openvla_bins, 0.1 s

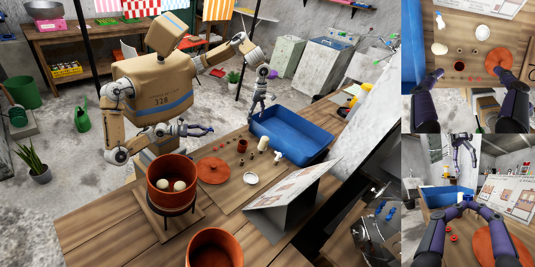R 28 -15 1121, 100 0 0, 0 65 -76, 0, tips 0 -7 146, 0 7 146. L 280 -80 1090, -4 90 44, -69 30 -66, 98, tips 0 59 146, 0 -56 147. Base. Camera 907, 9 -75 -65

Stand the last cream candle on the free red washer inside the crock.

128 128 128 128 128 128 0 128 128 128 128 128 128 133 131 132 127 105 119 168 128 126 128 128 132 128 128 128 128
